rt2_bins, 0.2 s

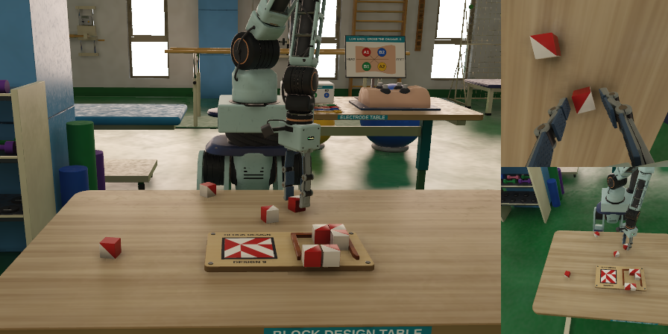R 336 94 39, 0 0 -100, -88 -47 0, 56. Base. Camera 1600 -66 446, -97 3 -26, 3 100 1

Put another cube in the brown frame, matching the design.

0 129 128 125 128 128 128 152 128 128 128
